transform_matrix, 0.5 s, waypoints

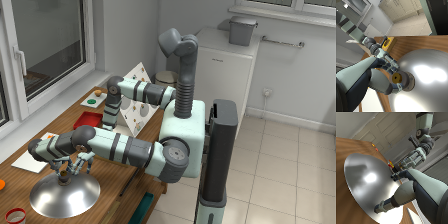R 482 -55 43, 23 44 -87, 39 77 50, 80, tips 13 -7 104, 20 86 105, 6 86 105, -8 34 56. L 527 36 115, -1 1 -100, 49 87 0, 36, tips 13 -15 105, 20 -64 105, 6 -64 106, -8 -34 55. Base. Camera 42 1144 1131, 5 -86 -51, -99 -10 7
right matrix: -0.891 0.393 0.228 0.482 0.455 0.774 0.441 -0.055 -0.003 0.497 -0.868 0.043; gripper: 0.080; thumb: 0.013 -0.007 0.104; index: 0.020 0.086 0.105; middle: 0.006 0.086 0.105; ring: -0.008 0.034 0.056
left matrix: -0.873 0.487 -0.006 0.527 0.487 0.873 0.005 0.036 0.008 0.002 -1.000 0.115; gripper: 0.036; thumb: 0.013 -0.015 0.105; index: 0.020 -0.064 0.105; middle: 0.006 -0.064 0.106; ring: -0.008 -0.034 0.055
base: 0.000 0.000 0.000

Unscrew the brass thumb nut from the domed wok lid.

right matrix: -0.890 0.409 0.203 0.480 0.456 0.790 0.410 -0.057 0.007 0.458 -0.889 0.034; gripper: 0.065; middle: 0.005 0.069 0.106; ring: -0.008 0.034 0.055
left matrix: -0.362 0.932 -0.005 0.529 0.932 0.362 0.008 0.034 0.009 -0.002 -1.000 0.114; thumb: 0.013 -0.014 0.104; index: 0.020 -0.064 0.106; ring: -0.008 -0.034 0.056
